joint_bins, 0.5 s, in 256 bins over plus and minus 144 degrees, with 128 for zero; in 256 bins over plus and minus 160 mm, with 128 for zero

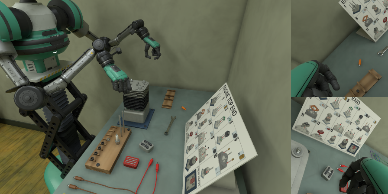R joints 29 13 -44 112 -6 -108 57, 448 -61 219, -1 -5 -100, 94 -33 1, 9, tips 18 30 106, 18 64 108, 7 44 74, -10 40 66, -22 39 60. L joints 22 41 -5 109 44 -84 7, 502 305 273, 0 0 -100, -98 18 0, 10, tips 18 -29 106, 17 -64 108, 6 -43 74, -10 -40 66, -22 -39 59. Torso joints 387. Base. Camera 747 -676 582, -25 83 -49, 96 28 -1

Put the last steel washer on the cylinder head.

121 126 131 127 118 123 138 25 128 128 128 128 128 128 128 128 128 128 128 128 128 128 128 128 128 128 128 128 128 128 27 128 128 128 128 128 128 128 128 128 128 128 128 128 128 128 128 128 128 128
